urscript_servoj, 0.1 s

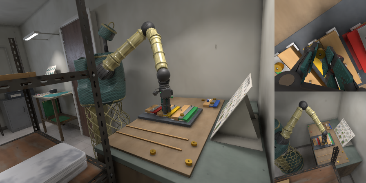R joints 128 -7 -41 117 63 -41 87, 582 -497 81, 0 1 -100, -22 97 1, 22. Torso joints 675. Camera 562 -1425 404, -17 97 -19, 98 15 -12
servoj([2.2286, -0.1179, -0.7213, 2.0433, 1.1005, -0.7076, 1.5103])
rq_move(204)
set_torso([0.675])

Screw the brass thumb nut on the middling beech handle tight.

servoj([2.2188, -0.1276, -0.7325, 2.0431, 1.1108, -0.7208, 1.5353])
rq_move(255)
